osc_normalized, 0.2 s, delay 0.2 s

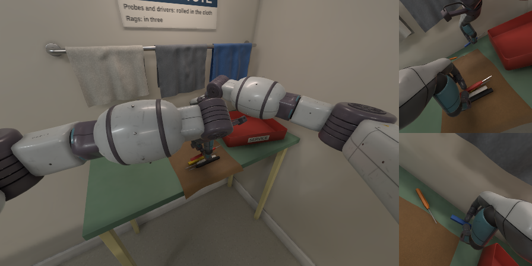R 979 -229 47, 10 3 -99, 94 31 10, 0, tips 25 43 134, 28 69 135, 8 55 81. L 690 -168 48, 3 -9 -100, -97 -23 -1, 0, tips 25 -43 134, 27 -69 135, 9 -55 81. Base. Head -17 33. Camera 266 -26 438, 80 -25 -54, -29 -96 0

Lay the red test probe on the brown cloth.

[0.000, 0.000, 0.000, 0.000, 0.000, 0.000, 1.00, 0.000, 0.000, 0.000, 0.000, 0.000, 0.000, 0.000, 0.000, 0.000, -0.003, 0.001, -0.004, 0.000, 0.000, 0.000, 1.00, 0.000, 0.000, 0.000, 0.000, 0.000, 0.000, 0.000, 0.000, 0.000, 0.000, 0.000, 0.000, 0.000, 0.000]
